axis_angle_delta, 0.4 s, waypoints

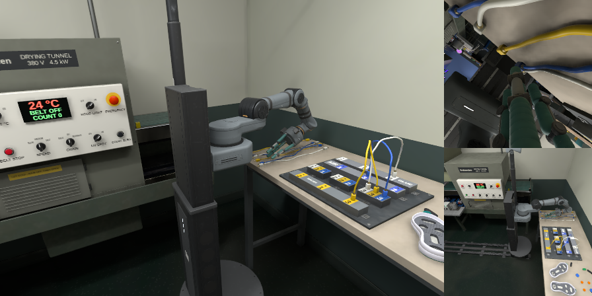R 386 126 895, -91 -4 -42, 42 -5 -90, 29. Base. Camera -355 -874 1385, 39 86 -34, 90 -43 -5

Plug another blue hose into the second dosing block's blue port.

position: -2.5 0.5 -1.5; rotation: -0.35 -0.40 -0.85 0.3; gripper: 2.7
base: -0.1 0.0 0.0
